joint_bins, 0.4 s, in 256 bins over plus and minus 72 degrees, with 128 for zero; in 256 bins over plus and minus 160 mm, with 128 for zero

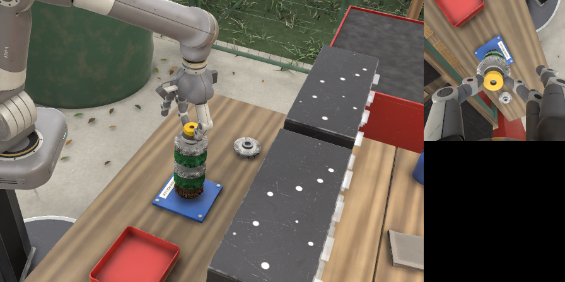R joints 28 11 29 98 -31 86 -146, 550 -28 265, 0 0 -100, -54 84 0, 42, tips 0 -35 176, 30 95 176, 0 30 178, -30 94 176. Torso joints 625. Camera 562 -985 1012, 4 77 -64, 100 1 7

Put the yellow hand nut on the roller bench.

120 128 120 127 129 128 201 78 128 128 128 128 143 120 128 131 128 128 144 120 128
